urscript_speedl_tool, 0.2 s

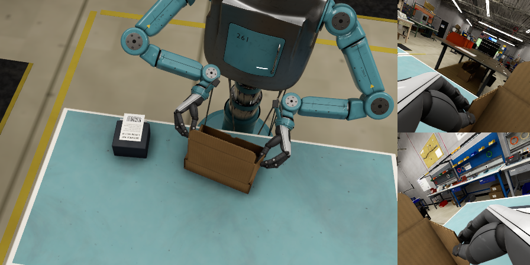R 30 1198 734, 18 38 -91, -98 0 -19, 0, tips 16 41 124, 21 54 126, 4 53 124. L 269 1197 633, -78 37 -51, -54 1 84, 0, tips 16 -40 124, 20 -53 125, 4 -52 124. Base. Camera 1365, 4 85 52, 100 -5 0

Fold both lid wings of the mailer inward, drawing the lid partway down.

speedl(in_tool([-0.013, -0.059, 0.010, -0.55, 0.07, 0.18]), a=5) # right
rq_move(255) # right
set_thumb([0.000, 0.000, 0.000]) # right
set_index([0.000, 0.000, 0.000]) # right
set_middle([0.000, 0.000, 0.000]) # right
speedl(in_tool([-0.013, 0.059, 0.012, 0.55, 0.06, -0.23]), a=5) # left
rq_move(255) # left
set_thumb([0.000, 0.000, 0.000]) # left
set_index([0.000, 0.000, 0.000]) # left
set_middle([0.000, 0.000, 0.000]) # left
set_base([0.000, 0.000, 0.00])
